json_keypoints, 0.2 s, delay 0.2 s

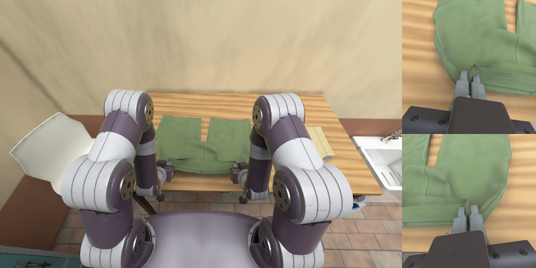R 362 -153 903, 70 8 -71, 12 -99 1, 9. L 370 154 901, 71 -8 -70, -12 -99 0, 8. Base. Camera 7 1 1603, 61 1 -79, 1 -100 0
{"right": {"points": [278.0, -162.1, 987.9, 360.6, -138.6, 902.9, 364.0, -167.2, 903.2]}, "left": {"points": [285.5, 163.8, 985.5, 368.6, 140.3, 901.0, 371.8, 167.9, 901.1]}, "base": [0.0, 0.0, 0.000]}

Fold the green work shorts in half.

{"right": {"points": [284.4, -162.1, 986.4, 366.5, -140.3, 900.7, 369.4, -165.5, 900.9]}, "left": {"points": [291.7, 163.8, 983.7, 374.4, 141.9, 898.6, 377.3, 166.4, 898.7]}, "base": [1.0, 0.0, 0.000]}
